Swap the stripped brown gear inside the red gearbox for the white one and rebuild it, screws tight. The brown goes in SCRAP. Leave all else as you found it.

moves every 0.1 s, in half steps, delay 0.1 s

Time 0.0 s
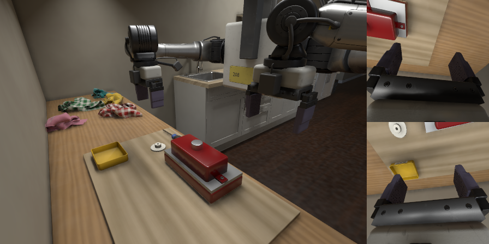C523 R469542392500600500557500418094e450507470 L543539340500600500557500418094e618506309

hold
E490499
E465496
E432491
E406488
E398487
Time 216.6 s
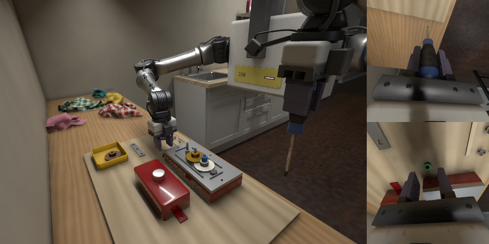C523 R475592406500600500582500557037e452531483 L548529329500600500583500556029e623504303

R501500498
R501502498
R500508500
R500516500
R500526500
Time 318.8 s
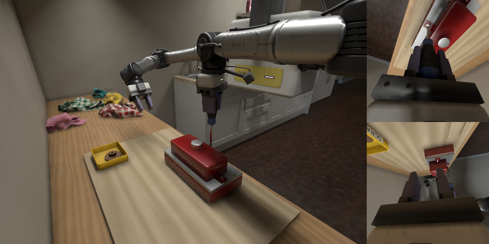C523 R456564436538575445583500556033e463521539 L518548386500600500461500408029e562500318

L499500502500374500500
L500500500500376500500
L500502500500376500500e502486501
L500504500502384501500
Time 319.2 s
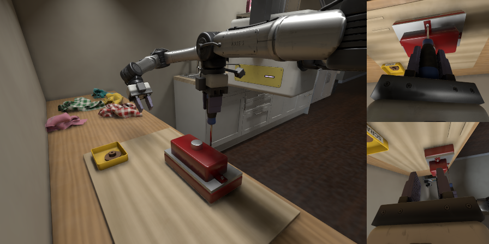C523 R456564436538575445583500556033e463521539 L517548386500600500546500411029e562497318

L499510502500424500500
L500514500500468500500
hold
L500504500
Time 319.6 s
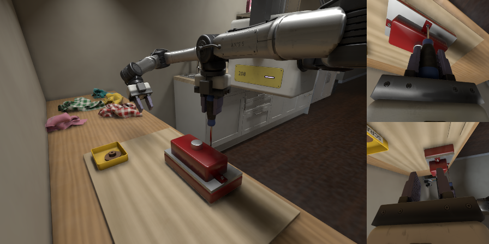C523 R456563436538575445583500556033e463521539 L517550386500600500581500441029e562497318

hold
hold
L500504500500550500500
L500504500500598500500
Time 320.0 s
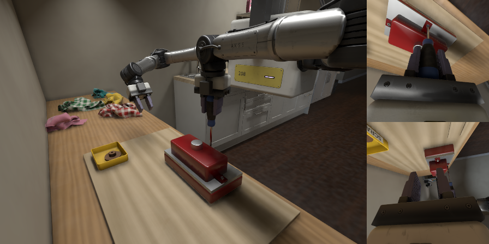C523 R456564436538575445583500556033e463521539 L517550386500600500574500433029e562498318

L500504500500624500500e502508496
L501504498500626500500
L501504498499628502500
L501504498499628502500
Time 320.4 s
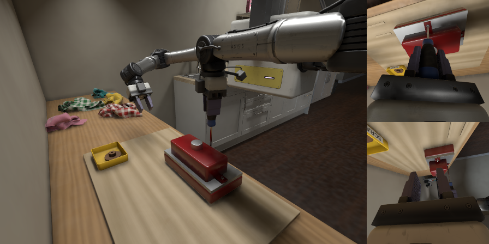C523 R456564436538575445583500556033e463522539 L517550386500600500496500400029e562499318

L500504500500628500500e497510501
L500504500500628500500
L500504500499628502500
L500504500499626502500e501506498
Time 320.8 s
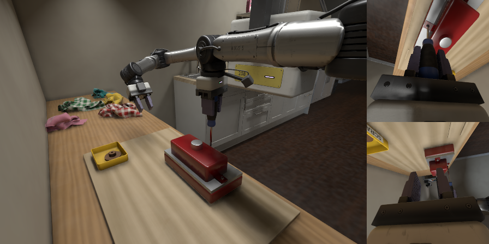C523 R456563436538575445583500556033e463521539 L517550386500600500420500440029e562501317

L500504500500626500500
L498504499500626500500
L500504500499626502500
L500504500499626502500e501504498
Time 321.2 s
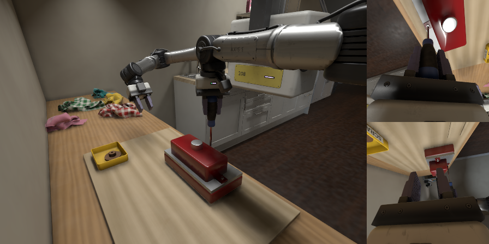C523 R456564436538575445583500556033e463521539 L517550386500600500403500523029e562503317

L500504500499626502500
L498504499500626500500
L498504499500628500500
L500504500499628502500
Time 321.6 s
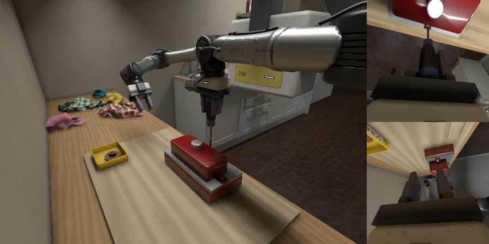C523 R456564436538575445583500556033e463521539 L517550386501600500456500590029e562504318

L500504500499626502500e501504498
L500504500499626502500
L500504500500626500500
L500504500499618502500
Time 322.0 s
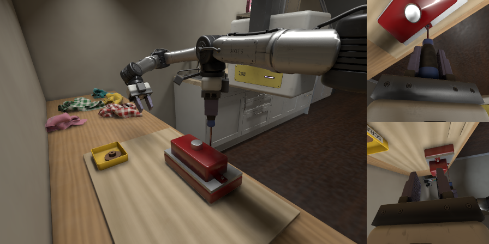C523 R456564436538575445583500556033e463521539 L517550386500600500541500591029e562505317

L500496500500578500500
L500488500500526500500
L500486500500460500500e499486502
L500492500500408500500e503480499
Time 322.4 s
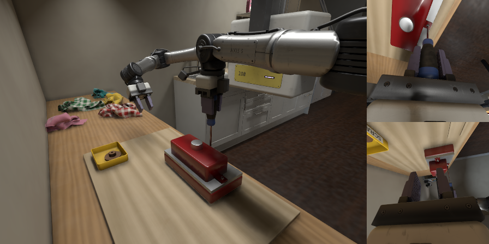C523 R456563436538575445583500556033e463521539 L517549386500600500560500580029e562505318

L498498499500380500500
L501500498500374500500
L500496500500374500500
L500500500500376500500
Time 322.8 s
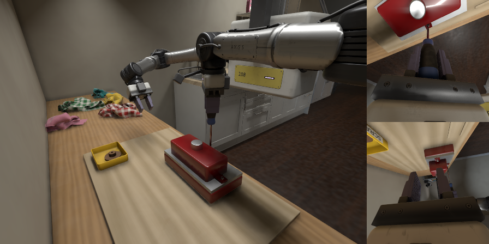C523 R456563436538575445583500556033e463522539 L517548386500600500479500598029e562502317

L500500500500376500500
L501500498500376500500e503486499
L501500498500376500500
L500500500500376500500
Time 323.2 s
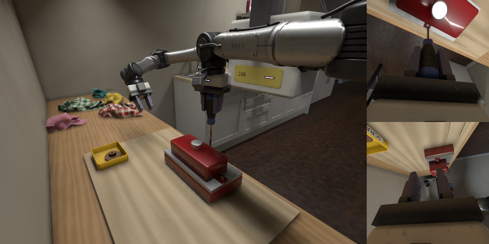C523 R456563436538575445583500556033e463521539 L517548386500600500411500546029e562500317

L500500500500374500500
L500498500500374500500e498488504
L500498500501376498500
L500500500501376498500e502482501
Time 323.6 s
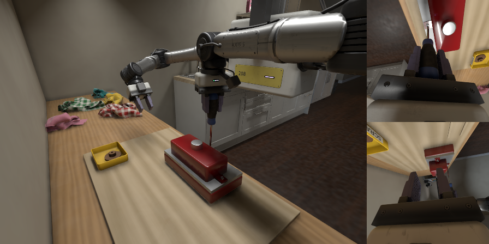C523 R456563436538575445583500556033e463521539 L517548386500600500408500461029e562499318

L502500501500374500500
L502498501500374500500
L500500500500376500500
L498500499500376500500
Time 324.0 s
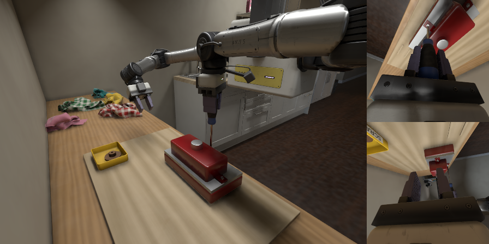C523 R456564436538575445583500556033e463522539 L518548386500600500472500404029e563496318

L499500502500376500500e502482501
L499500502500376500500
L500502500500374500500
L500504500500382500500
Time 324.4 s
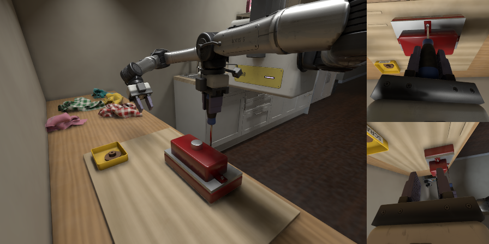C523 R456564436538575445583500556033e463522539 L517549386500600500556500417029e562493319

L502510501500424500500
L499514502500470500500
L500512500
hold
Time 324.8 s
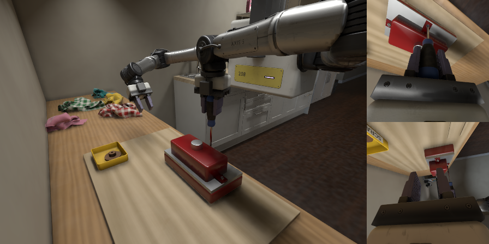C523 R456563436538575445583500556033e463522539 L517550386500600500581500441029e562494319

hold
hold
L500504500500548500500
L500504500500598500500e498510499
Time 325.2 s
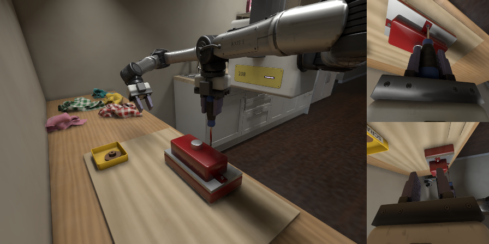C523 R456564436538575445583500556033e463522539 L517550386500600500574500433029e562494319

L500504500500624500500
L501504498499628502500
L501504498500628500500e501510498
L501504498500628500500
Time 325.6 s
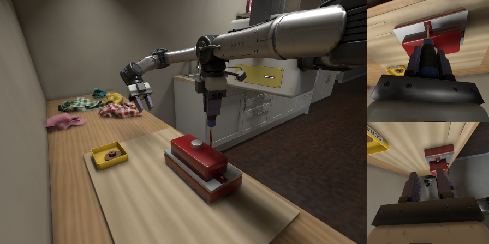C523 R456564436538575445583500556033e463521539 L517550386500600500496500400029e562496318

L500504500500626500500
L500504500499626502500e497512501
L500504500499628502500
L501504498500628500500
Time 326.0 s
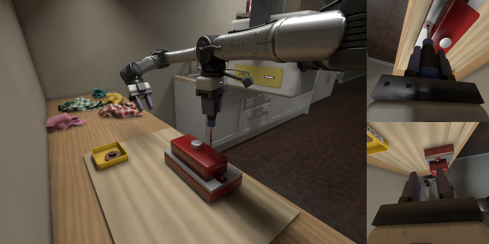C523 R456563436538575445583500556033e463521539 L517550386500600500420500440029e562498318

L499504497500626500500e500508500
L498504499500626500500
L500504500499628502500
L500504500499628502500e501506498
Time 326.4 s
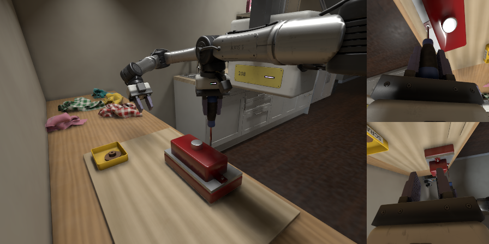C523 R456564436538575445583500556033e463521539 L517550386500600500403500523029e562500318

L500504500499628502500
L498504499500626500500
L500504500499628502500
L500504500499628502500e501506498
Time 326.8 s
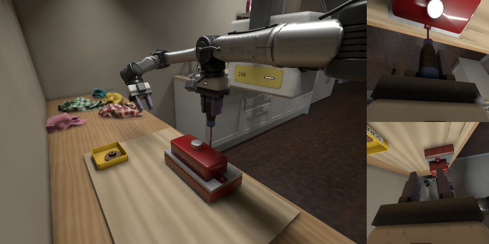C523 R456563436538575445583500556033e463522539 L517551386500600500456500590029e562502318

L500504500499628502500
L498504499500626500500
L500504500500626500500
L500504500500620500500e501504498
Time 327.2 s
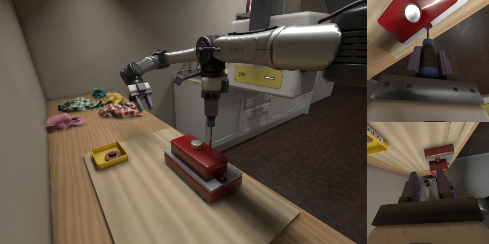C523 R456564436538575445583500556033e463522539 L517551386500600500541500591029e562503318

L500496500499580502500
L500488500500526500500
L500486500500458500500
L498492499500406500500
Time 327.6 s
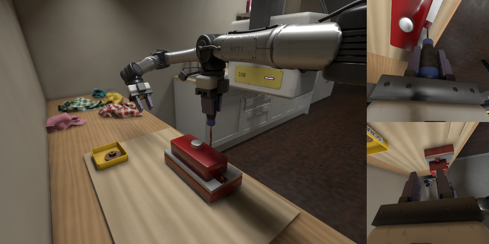C523 R456564436538575445583500556033e463522539 L517549386500600500560500580029e562502318

L499498497500380500500
L501500498500376500500e504486497
L500498500500376500500
L500498500500376500500
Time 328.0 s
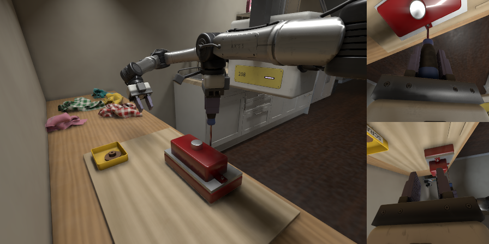C523 R456563436538575445583500556033e463521539 L517548386500600500479500598029e562499318

L500500500500376500500
L501500498500376500500e502488501
L500500500500376500500
L500500500500374500500
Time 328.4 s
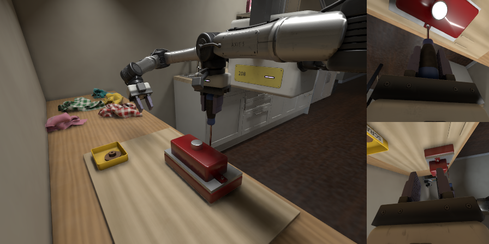C523 R456563436538575445583500556033e463521539 L517549386500600500411500546029e562498318

L502500501500374500500e502486501
L502500501500376500500
L500498500500376500500
L500498500500374500500
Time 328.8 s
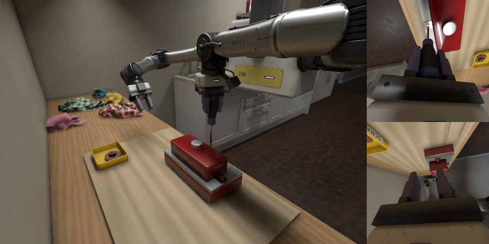C523 R456564436538575445583500556033e463522539 L517549386500600500408500461029e563496318

L500500500500374500500e503484499
L500500500500376500500
L500500500500376500500
L499500502502374501500
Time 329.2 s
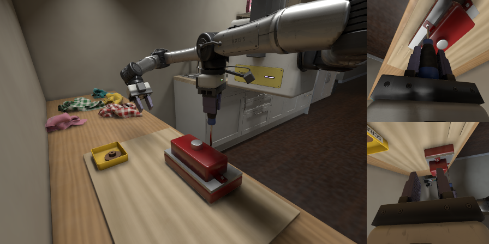C523 R456564436538575445583500556033e463521539 L517549386500600500472500404029e563493319

L501500503502374501500e500486504
L500500500500376500500
L500500500501376498500e500482504
L500504500500382500500
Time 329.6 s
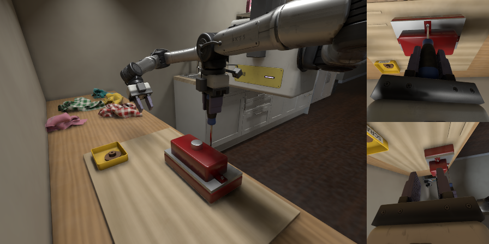C523 R456564436538575445583500556033e463521539 L517549386500600500556500417029e563490319

L500510500500424500500
L500514500500470500500
L500510500
hold
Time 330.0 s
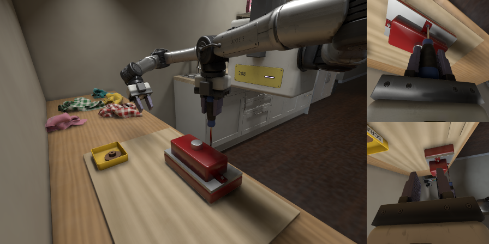C523 R456563436538575445583500556033e463521539 L517551386500600500580500441029e562490319

L500504500500500500500
hold
L500504500500508500500
L500504500500550500500
L500504500500594500500e502506496
L502504501499620502500
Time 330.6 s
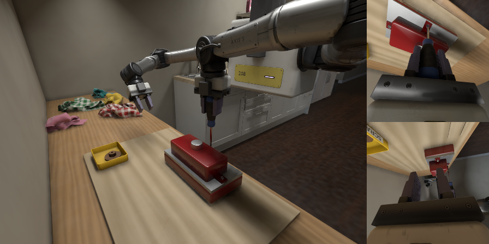C523 R456564436538575445583500556033e463522539 L517551386500600500566500425029e562491319

L503504499499626502500
L501504498500628500500
L499504497500628500500e498516499
L500504500500626500500
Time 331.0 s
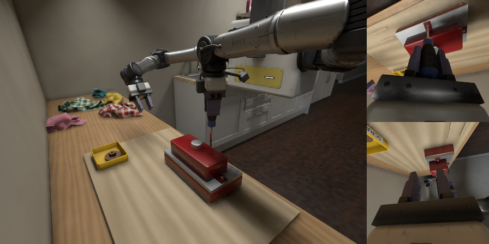C523 R456563436538575445583500556033e463522539 L517551386500600500485500401029e562494318

L500504500500626500500
L500504500500626500500e497512501
L501504498500628500500
L501504498499628502500
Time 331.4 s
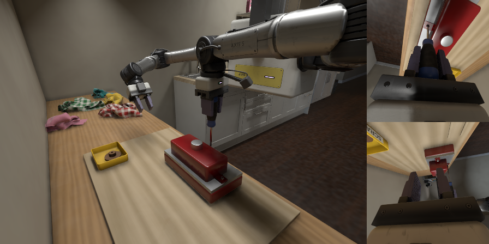C523 R456564436538575445583500556033e463521539 L517551386500600500414500448029e562496318

L500504500499628502500e501508498
L498504499500626500500
L498504499500626500500
L500504500499626502500e497510501
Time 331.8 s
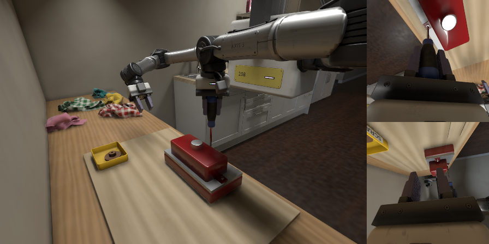C523 R456564436538575445583500556033e463522539 L517551386501600501406500533029e562498318

L500504500499628502500
L500504500499628502500
L498504499500628500500e502508496
L500504500499628502500
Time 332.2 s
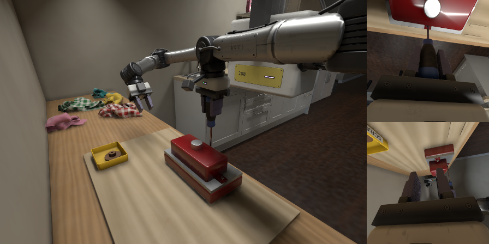C523 R456564436538575445583500556033e463522539 L517551386500600500466500594029e562499318

L500504500499626502500
L500504500499626502500
L498504499500618500500e502506496
L500496500500578500500
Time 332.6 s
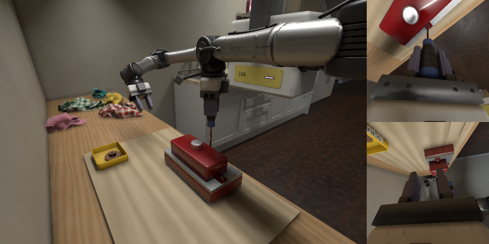C523 R456564436538575445583500556033e463522539 L517551386500600500551500586029e562501318

L500488500500526500500
L500486500500460500500
L498492499500408500500
L499498497500380500500
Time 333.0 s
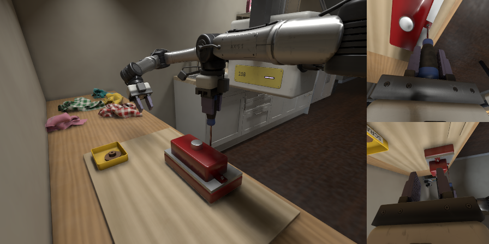C523 R456564436538575445583500556033e463522539 L517549386500600500553500585029e562500318

L501498498500376500500e502486501
L501498498500376500500
L500498500500376500500
L500502500500374500500e502486501
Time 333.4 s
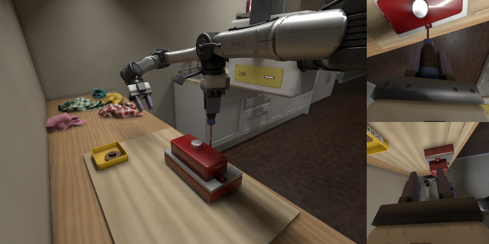C523 R456563436538575445583500556033e463521539 L517549386500600500469500595029e562497318

L500500500500374500500
L500500500500374500500
L500500500500376500500
L500500500500376500500e502484501
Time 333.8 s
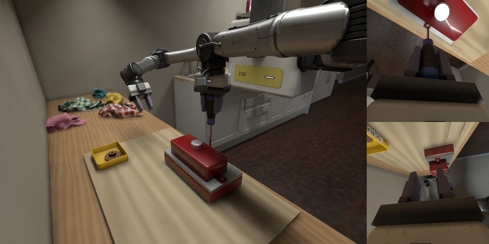C523 R456564436538575445583500556033e463522539 L517549386500600500407500536029e563495318

L502498501500376500500
L500498500500376500500
L500500500501376498500
L500500500501374498500e501484503
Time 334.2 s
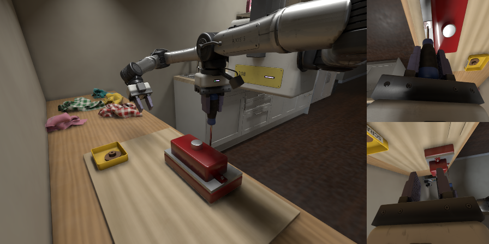C523 R456564436538575445583500556033e463521539 L517549386500600500413500451029e563493319

L502500501500374500500
L500498500500374500500
L500500500500376500500e500484504
L500500500500376500500
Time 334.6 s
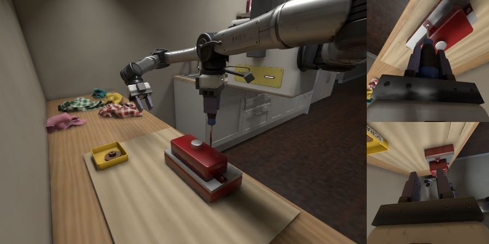C523 R456564436538575445583500556033e463521539 L517549386500600500483500401029e563489319

L499500502500376500500
L499502502500374500500e500484504
L500504500500382500500
L500510500500424500500
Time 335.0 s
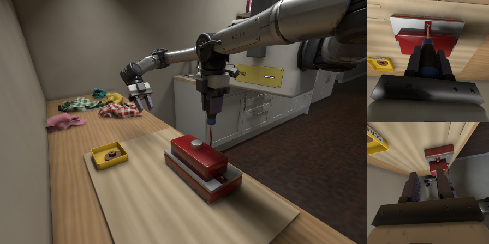C523 R456564436538575445583500556033e463522539 L517549386500600500565500424029e563486320

L500514500500470500500
L500512500500494500500
hold
hold
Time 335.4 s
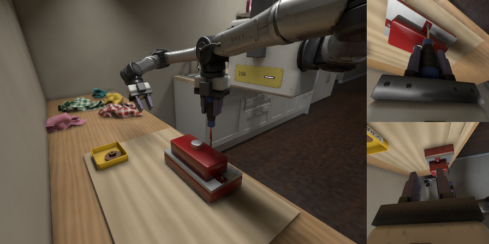C523 R456563436538575445583500556033e463521539 L517551386500600500581500441029e562487320

L500504500500550500500
L500504500500600500500e499512497
L501504498500624500500
L501504498502626501500
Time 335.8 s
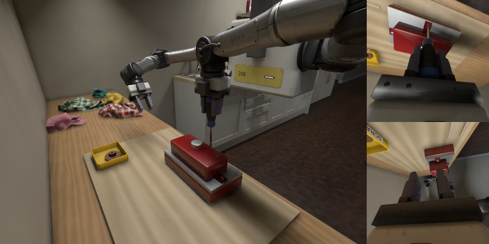C523 R456564436538575445583500556033e463522539 L517551386500600500549500413029e562488320

L501504498500628500500e499514497
L500504500499628502500
L500504500499628502500
L500504500500626500500e499514497
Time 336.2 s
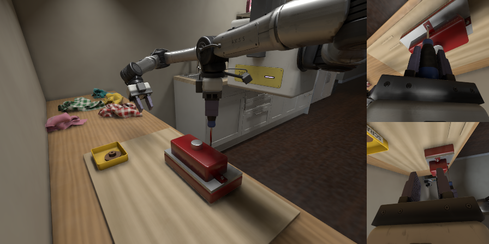C523 R456563436538575445583500556033e463521539 L517551386500600500464500407029e562491319

L500504500500626500500
L500504500500628500500
L500504500499628502500e498514499
L500504500499626502500
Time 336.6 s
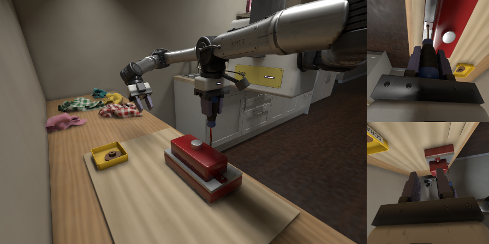C523 R456564436538575445583500556033e463521539 L517551386500600500405500469029e562494319

L500504500499628502500e498512499
L498504499500628500500
L498504499500628500500e502508496
L498504499500626500500
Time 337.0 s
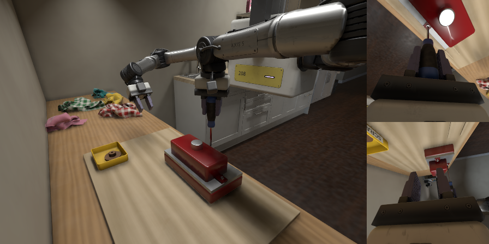C523 R456563436538575445583500556033e463521539 L517551386501600500416500554029e562496318

L500504500499626502500
L500504500499626502500e498512499
L500504500499628502500
L500504500502628501500e501508498
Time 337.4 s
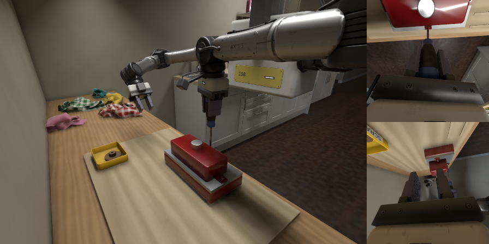C523 R456563436538575445583500556033e463521539 L517551386500600500487500599029e562498318

L500504500502628501500
L500504500500620500500
L500496500499578502500
L500488500499524502500
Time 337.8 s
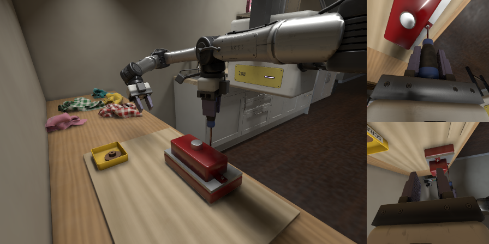C523 R456564436538575445583500556033e463521539 L517551386500600500565500576029e562499318

L500486500500458500500e502484501
L498492499500408500500e502482501
L498498499500382500500e503484499
L500498500500376500500
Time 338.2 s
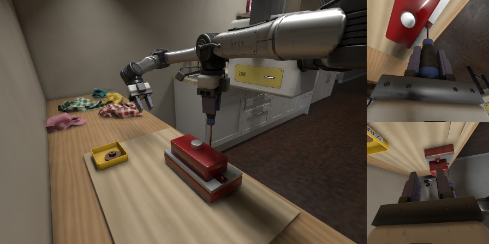C523 R456564436538575445583500556033e463522539 L517549386500600500533500594029e562496318

L500498500500374500500
L500500500500376500500e503488499
L500500500500376500500
L501500498500376500500
